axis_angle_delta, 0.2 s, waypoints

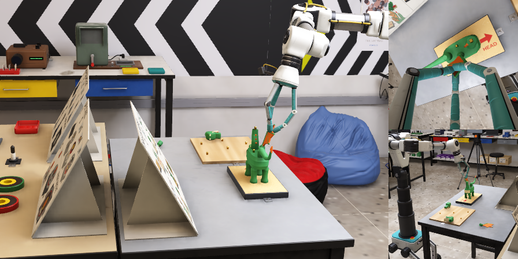R 621 79 190, 27 19 -94, -81 -48 -33, 0, tips 0 -3 197, 7 -1 199, -4 8 198. Base. Camera 1171 1737 709, -17 -94 -29, -98 17 3

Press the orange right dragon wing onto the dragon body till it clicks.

position: 0.4 -0.3 -1.6; gripper: 3.4; thumb: 0.0 2.1 -0.9; index: -3.2 -1.4 -1.7; middle: 2.4 -2.1 -1.4
base: -0.1 0.0 0.0
